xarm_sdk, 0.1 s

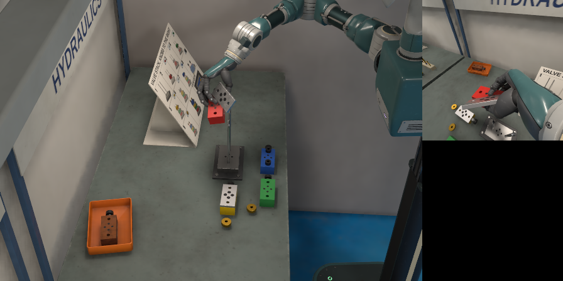R 582 -85 299, -3 57 -82, 100 5 -1, 25, tips 15 24 124, 20 51 119, 3 77 126, -13 74 121, -27 71 109. Base. Camera 616 1356 1334, -1 -77 -64, -100 2 -1
arm.set_servo_cartesian([582.4, -85.4, 298.6, -179.6, -34.8, 92.5])
arm.set_gripper_position(222)
arm.move_thumb(15.0, 24.0, 123.8)
arm.move_index(19.9, 51.0, 119.5)
arm.move_middle(3.2, 77.2, 126.2)
arm.move_ring(-12.9, 74.1, 121.4)
arm.move_little(-27.2, 71.5, 108.8)
base.move(0.0, 0.0, 0.0)

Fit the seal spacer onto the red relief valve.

arm.set_servo_cartesian([583.0, -85.9, 301.1, -179.6, -34.8, 92.5])
arm.set_gripper_position(89)
arm.move_thumb(15.8, 62.2, 107.8)
arm.move_index(19.7, 50.1, 119.2)
arm.move_middle(5.1, 53.1, 116.3)
arm.move_ring(-11.9, 66.0, 119.5)
arm.move_little(-25.7, 68.8, 108.5)
base.move(-8.0, -1.1, -1.4)
